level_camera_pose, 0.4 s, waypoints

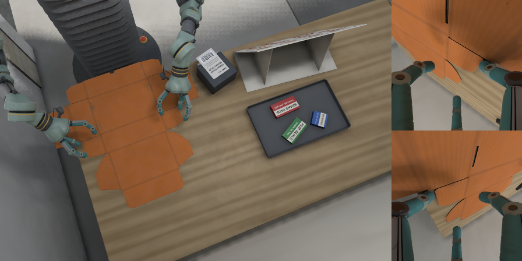R -383 1108 256, 61 75 -26, 75 -65 -13, 89, tips 0 -53 147, 45 26 147, -45 26 147. L -49 1107 380, -10 71 -70, 27 69 67, 88, tips 0 52 147, 45 -26 146, -45 -26 146. Base. Camera 1956, 2 96 27, 100 -2 0
R404777314561575474575435487089t500500500i500500500m500500500 L488777345490571430527569567088t500500500i500500500m500500500 B500500500

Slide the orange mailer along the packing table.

R404777316561575474575435488093t500495500 L487777347490571430527569567092t500506500m499500500
